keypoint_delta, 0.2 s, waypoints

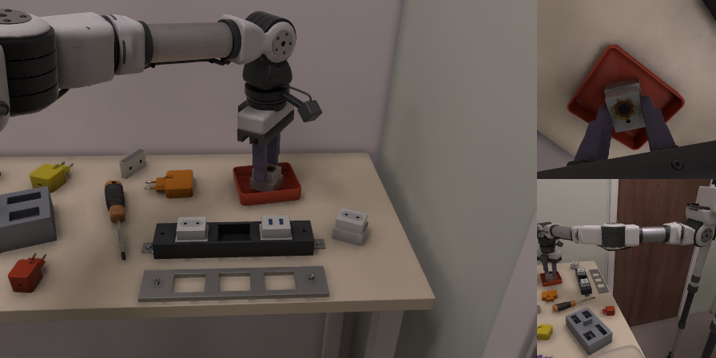R 4 432 727, 1 100 1, -46 1 -89, 32. Base. Camera 474, 1 53 85, 100 -2 0

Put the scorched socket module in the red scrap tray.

R500503500486500472515499528 B500500500
